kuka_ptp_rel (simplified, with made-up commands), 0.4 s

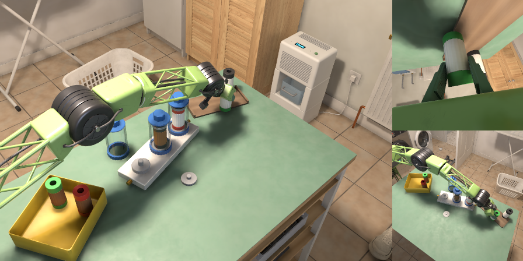R joints -1 72 37 18 31 -27, 1336 58 66, 65 17 -74, -26 97 0, 44. Torso joints 658. Base. Camera 409 -748 1054, 50 52 -69, 74 -67 3

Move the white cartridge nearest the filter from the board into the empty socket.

PTP_REL {A1 0.18, A2 -1.93, A3 2.09, A4 0.60, A5 0.63, A6 -1.59}
GRIP(34.1)
